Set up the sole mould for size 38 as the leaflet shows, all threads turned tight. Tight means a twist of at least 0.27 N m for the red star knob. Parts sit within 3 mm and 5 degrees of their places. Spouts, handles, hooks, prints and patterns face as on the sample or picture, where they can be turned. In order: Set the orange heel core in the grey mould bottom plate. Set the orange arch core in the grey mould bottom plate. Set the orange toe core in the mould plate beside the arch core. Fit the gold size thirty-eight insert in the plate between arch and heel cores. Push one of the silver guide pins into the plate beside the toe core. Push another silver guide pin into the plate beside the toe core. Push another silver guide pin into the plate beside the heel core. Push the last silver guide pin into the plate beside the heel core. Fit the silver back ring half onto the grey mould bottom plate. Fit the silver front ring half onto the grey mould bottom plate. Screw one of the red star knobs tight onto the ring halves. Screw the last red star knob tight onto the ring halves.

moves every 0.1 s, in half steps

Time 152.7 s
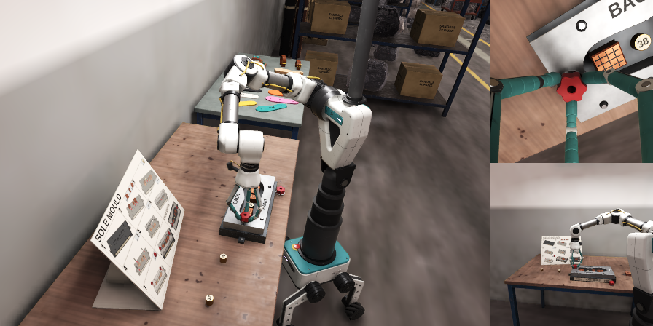C533 R510704477500600500594500533030t500479699i518511699m481511699e500604562

hold
hold
R512496500t500508498i488496496m511493496
R518492504t500501500i500500501m500500501
R525492507t500499500i501501500m499501500
R528494509t500500499i501502500m499502500
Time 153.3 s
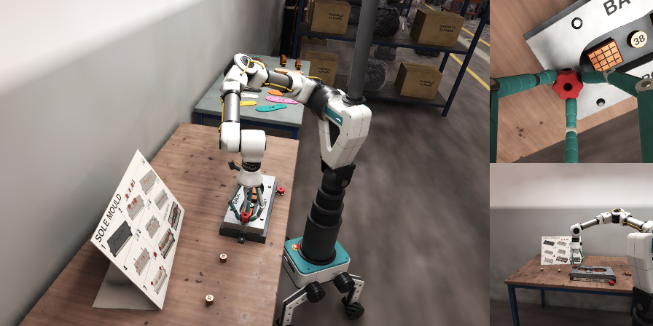C533 R511703478500600500594500533035t500473701i519511700m481511700e500603562

R525496520500488500500t500503499i502502500m498502500
R520496532500478500500t500505498i503502500m497502500
R518496540500468500500t500503498i507504500m493504500e491492528
R521498541500466500500t500500498i510506500m490506500
R524498535502464499500
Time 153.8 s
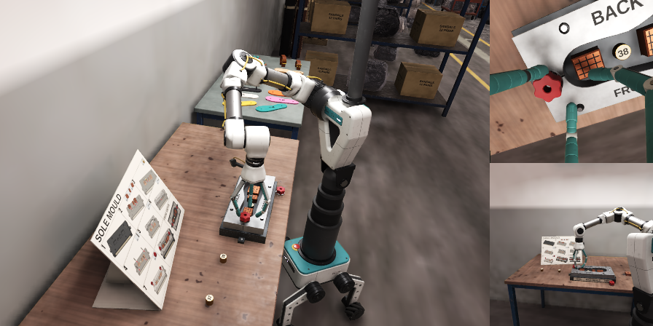C533 R514703485499600500588501548059t500459700i528517699m471517700e499601567

R526498527502464499500t500505498
R528496517502464499500t500508498i502501500
R530496508500464500500t500509498m499500500
R530496497499464498500t500506499
R533496486499462498500
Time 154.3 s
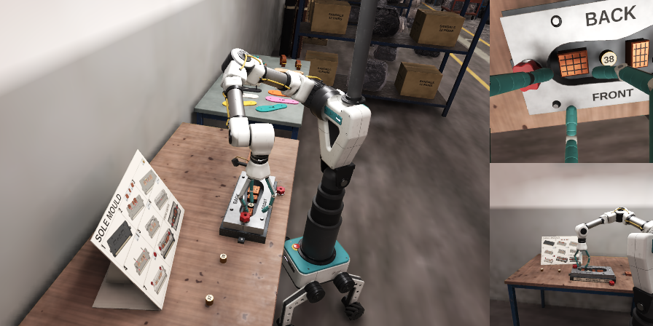C533 R518703489500600500575500567056t500469698i531518699m469518700e498601570

R522498478500462500500t500500501
R511500475500462500500t500497501
R500500475500464500500t500495502
R491498475498464501500t500492502
R481498474498466501500t500490502
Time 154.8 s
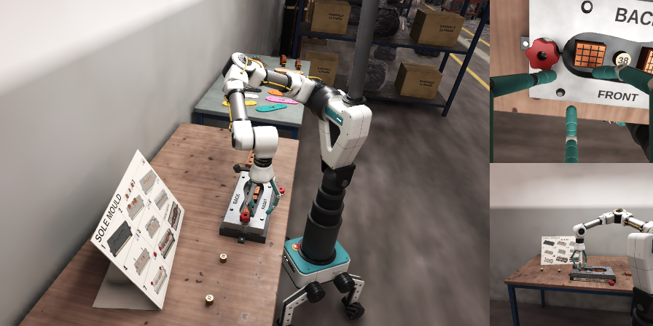C533 R520703484500600500555500584055t500471698i531518699m469518700e498604566

R471498477498466501500t500488502
R462498485500466500500t500488502
R458498494501466502500t500491501
R455498502501468502500
R457498510500468500500
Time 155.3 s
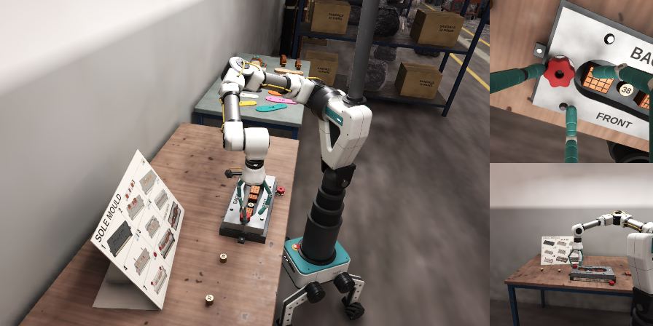C533 R513703482500600500533500594065t500456700i531518699m468518700e497608566

R461498517498466501500t500503499
R465498524498466501500t500505499
R476498527500466500500t500506499
R483498530501468502500t500507499
R493500532501468502500t500509499
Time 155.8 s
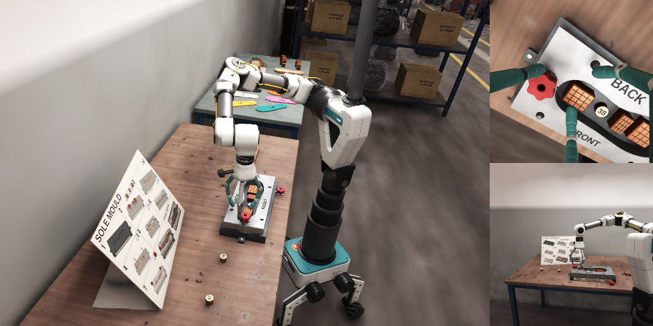C533 R506703487500600500510500599064t500457700i531518699m468518700e494610572

R501500531501466502500t500510499
R513498527502466499500t500510499
R522498520502464499500t500509499
R531498510502464499500e497502502
R530498499500464500500e501500497
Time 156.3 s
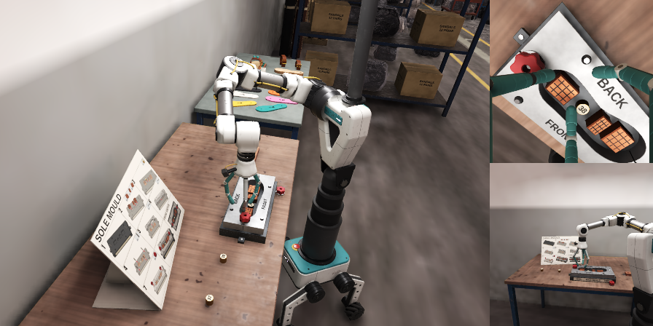C533 R507703492500600500486500599056t500470698i531518699m468518700e492610577

R524498489500464500500t500498501
R520500482500464500500t500496501
R516498475500466500500t500494501
R510498469500468500500t500490502
R500498463500468500500t500488502
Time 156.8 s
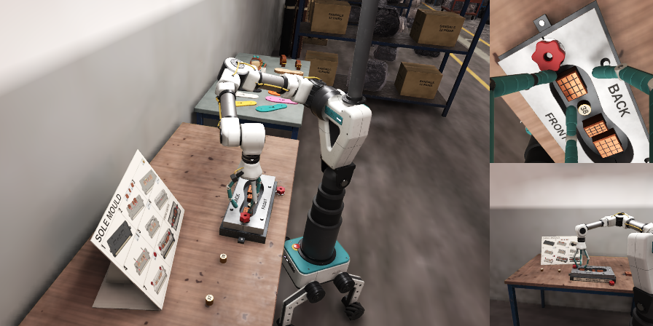C533 R511704489500600500464500593054t500472698i531518699m468518700e493611573

R491498459500468500500t500487502
R479498459498468501500t500489501
R470500462498470501500t500492500
R465500471498470501500
R464498481500468500500t500502500
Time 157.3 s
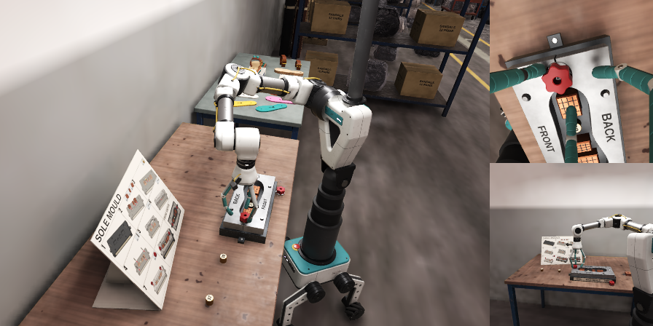C533 R506704481501600500441500581064t500457700i531518699m468518700e494614568

R464498488501468502500t500503500
R465498495501468502500t500505500
R465498503501468502500t500507499
R468498513500468500500t500508499
R477498520500466500500t500510499
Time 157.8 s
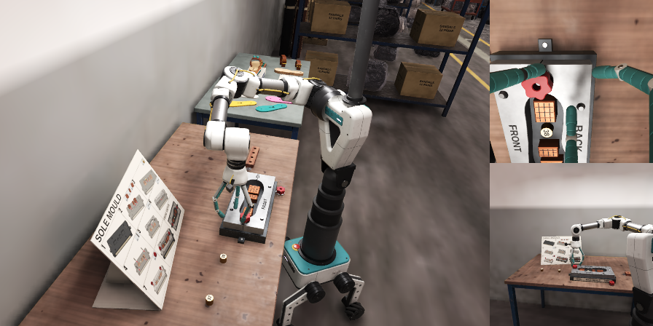C533 R499704480500600500425500566065t500456700i531518699m468518700e493617568

R486498524500466500500t500511499
R500498528500466500500t500510499
R510498531500464500500t500508499
R517498522500464500500
R520500512500464500500t500497500
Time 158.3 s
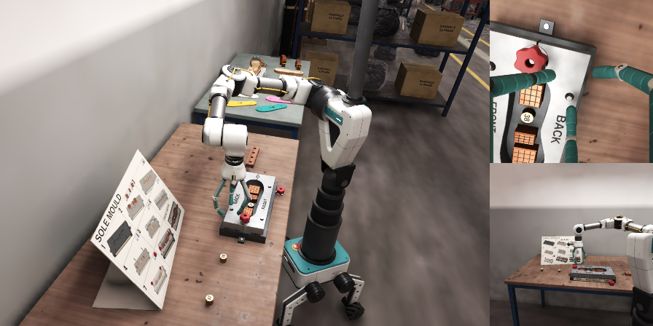C533 R498704485500600499410500544055t500471699i531518699m468518700e491618573

R526500501501466502500t500496500
R528498493501466502500t500494501
R532498484502468499500t500493501
R532498475502468499500t500490502e509502475
R528498464500468500500t500488502e510506469
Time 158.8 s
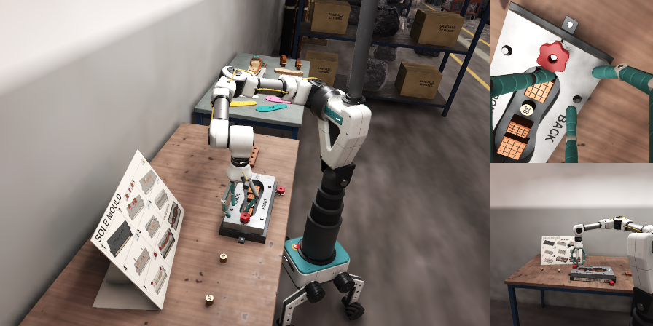C533 R502704485500600501403500523056t500470699i531518699m468518700e492618571

R520498459498470501500t500489502e511506466
R515498462497478499500t500489501e509504475
Rt500496500e504506486
Rt500501500
R502496499t500503500
